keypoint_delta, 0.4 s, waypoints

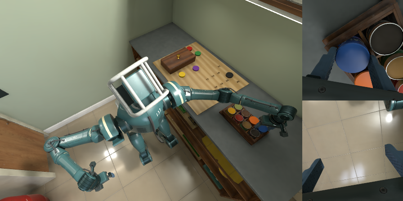R -372 915 0, -1 100 0, 86 1 50, 110. L 618 885 290, 1 100 -1, -97 2 26, 56. Base. Camera 947, -8 86 51, 100 10 0

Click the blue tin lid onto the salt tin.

R499499500503502500504499499 L500500500486500504515500496 B500500500
